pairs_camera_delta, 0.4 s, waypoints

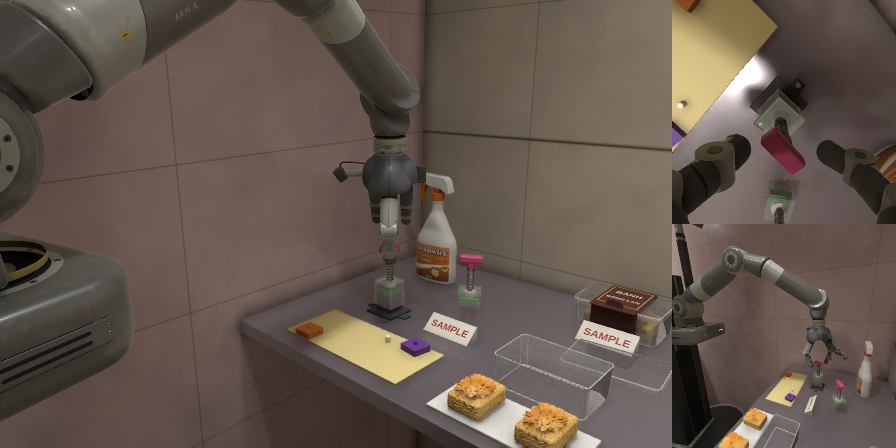R 102 38 1051, 3 95 31, 12 -32 94, 54, tips 0 -40 176, 30 124 157, 0 38 178, -30 123 159. Camera 454, -2 -96 -26

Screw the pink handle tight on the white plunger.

position x=+0 y=+0 z=+0 rotation rx=-1.2 ry=-44.0 rz=-11.8 grip=+1 thumb thumb_x=+0 thumb_y=-1 thumb_z=+0 index index_x=+0 index_y=+0 index_z=+1 middle middle_x=+0 middle_y=+1 middle_z=+0 ring ring_x=+0 ring_y=+3 ring_z=-3
